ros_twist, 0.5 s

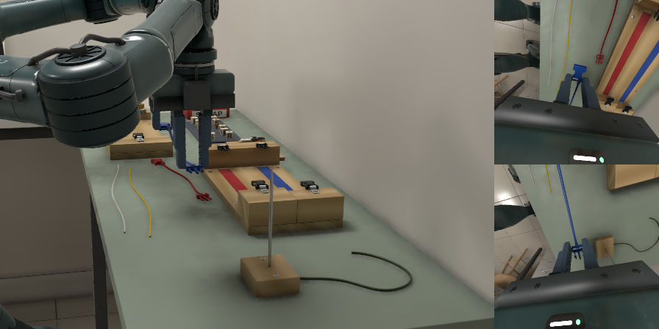R 410 -213 951, 1 0 -100, 100 -1 1, 21. L 416 33 951, 0 1 -100, 100 -1 0, 20. Base. Camera 203 -1185 1222, 27 92 -27, 96 -28 2

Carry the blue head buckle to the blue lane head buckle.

right_twist: {linear: {x: 0.000, y: 0.000, z: 0.000}, angular: {x: 0.00, y: 0.00, z: 0.00}}
right_gripper: {position: 0.000}
left_twist: {linear: {x: 0.000, y: 0.000, z: 0.000}, angular: {x: 0.00, y: 0.00, z: 0.00}}
left_gripper: {position: 0.000}
cmd_vel: {linear: {x: 0.060, y: 0.066}, angular: {z: 0.000}}
